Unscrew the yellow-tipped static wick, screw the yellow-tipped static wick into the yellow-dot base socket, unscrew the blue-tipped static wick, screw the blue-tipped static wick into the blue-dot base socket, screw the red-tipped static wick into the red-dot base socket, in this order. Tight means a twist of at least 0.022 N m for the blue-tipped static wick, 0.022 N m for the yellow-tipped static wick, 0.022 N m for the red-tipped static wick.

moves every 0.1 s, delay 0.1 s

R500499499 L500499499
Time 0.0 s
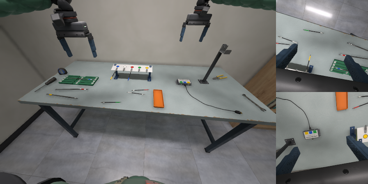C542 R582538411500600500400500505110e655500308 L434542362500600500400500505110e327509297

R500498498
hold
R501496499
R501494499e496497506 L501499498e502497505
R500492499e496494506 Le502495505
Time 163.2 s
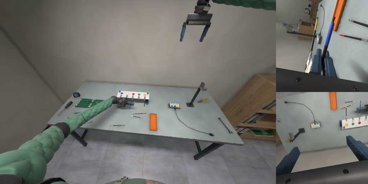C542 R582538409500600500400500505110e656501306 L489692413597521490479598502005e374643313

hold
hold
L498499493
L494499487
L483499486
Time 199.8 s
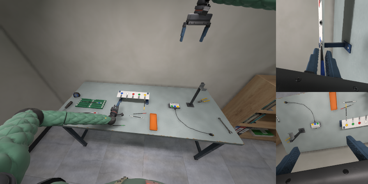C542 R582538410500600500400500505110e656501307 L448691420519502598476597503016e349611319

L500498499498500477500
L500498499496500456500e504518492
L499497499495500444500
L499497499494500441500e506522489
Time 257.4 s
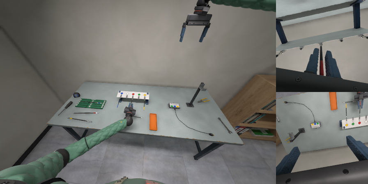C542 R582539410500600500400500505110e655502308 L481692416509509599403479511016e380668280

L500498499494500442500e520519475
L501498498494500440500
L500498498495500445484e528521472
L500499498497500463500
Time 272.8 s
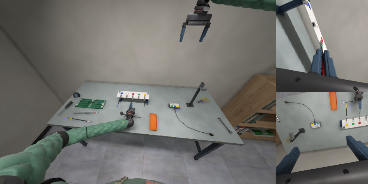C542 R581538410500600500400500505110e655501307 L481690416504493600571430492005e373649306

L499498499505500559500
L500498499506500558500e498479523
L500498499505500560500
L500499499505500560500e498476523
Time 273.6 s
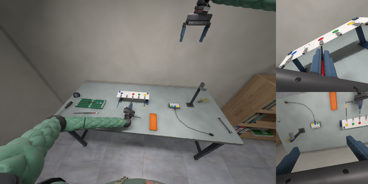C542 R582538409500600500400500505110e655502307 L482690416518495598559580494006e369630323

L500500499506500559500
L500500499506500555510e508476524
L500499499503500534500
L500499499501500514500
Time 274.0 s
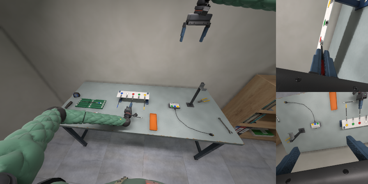C542 R582538409500600500400500505110e656501307 L482690416520501598492600501007e370620331

hold
hold
hold
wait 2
L499498499497500476500
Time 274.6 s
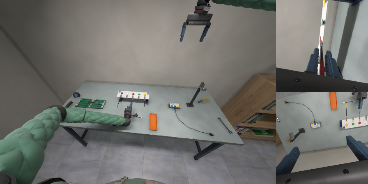C542 R582538409500600500400500505110e656502307 L482691416519501598489599501016e370620331

L499497499495500452500e501523484
L498498498494500441500
L499497499495500440500e505527481
L498498498494500440500
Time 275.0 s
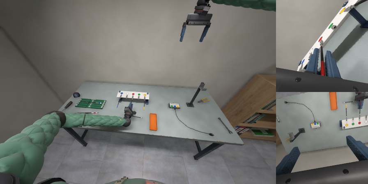C542 R582538409500600500400500505110e656502307 L482690416518495598560580493016e369630323

L499497499494500441500e508525483
R499499499 L498499499494500439500
L498498499495499439500e510525483
L497499498494499440500
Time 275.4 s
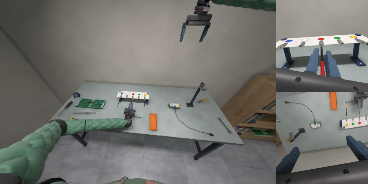C542 R582539410500600500400500505110e656502307 L482690416513492599598518489016e370638317

L498498499495500444484
L498499499497500464500e508513491
L499499499499500485500
hold
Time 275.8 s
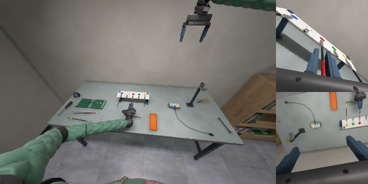C542 R582539410500600500400500505110e655502307 L482690416507492599589455490006e372646310

hold
hold
L498499499500500504500
L499498499502500523500
L500498499505500545500e500485518
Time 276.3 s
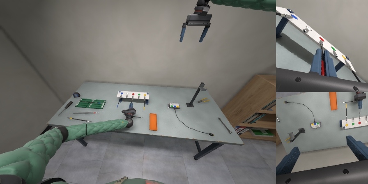C542 R582539410500600500400500505110e655502308 L481690416508492599590459490005e372645311

L500499499506500557500
L500499499506500560500e499477523
L500499500506500559500
L500499500506500559500e501476524
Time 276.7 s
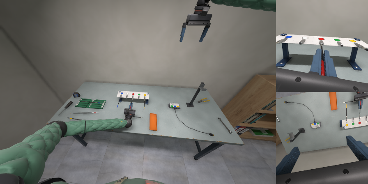C542 R582539410500600500400500505110e656502307 L482690416514492599592537490006e370636318

L500499500506500559500
L500499500506500559500e504475524
L500499500506500559500
L500499500506500554510e508476524
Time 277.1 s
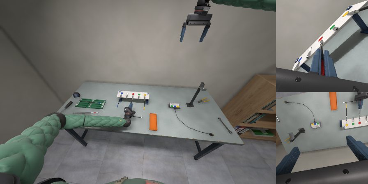C542 R582539410500600500400500505110e656502307 L482691416519497598534594496006e369625327

L500499500504500535500
L500499500501500514500
hold
hold
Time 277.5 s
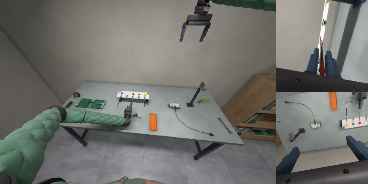C542 R582539410500600500400500505110e656502307 L482691416520500598492600501016e370621331

R498498498
L499499498500500500500
hold
L499499499
L499498497500500500528
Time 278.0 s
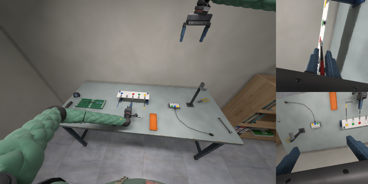C542 R582538410500600500400500505110e656502307 L482691416519501598492600501016e370621331

L498498483
L496497466
L493494450
L492488445e484502486
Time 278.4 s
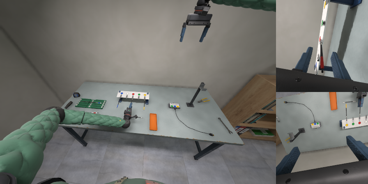C542 R582539409500600500400500505110e655502307 L481690406519501598492600500044e365622326

L494483453e486498490
L496479468e490495495
L499484485
hold
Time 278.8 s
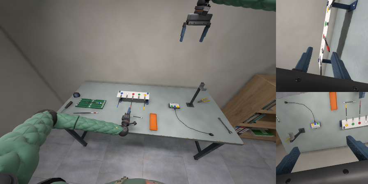C542 R582538410500600500400500505110e656502308 L480684390519501598492600500044e360620323

hold
hold
L499498498
hold
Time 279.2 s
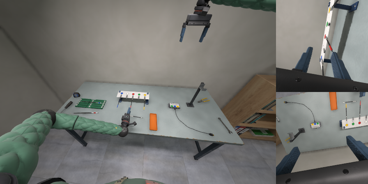C542 R582539410500600500400500505110e655502307 L480683390519501598492600501044e360620323

hold
hold
hold
hold
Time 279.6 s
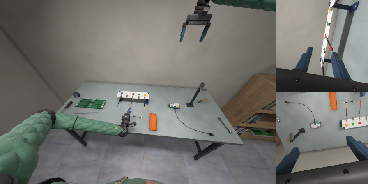C542 R582538410500600500400500505110e656502308 L480683390519501598492600501044e360620323

hold
hold
hold
hold
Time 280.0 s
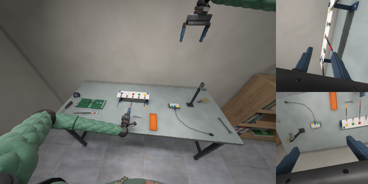C542 R582539410500600500400500505110e656502307 L480683390519501598492600501044e360620323

hold
hold
hold
hold
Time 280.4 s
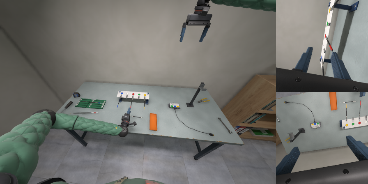C542 R582538410500600500400500505110e656502307 L480683390519501598492600501044e360620323

done
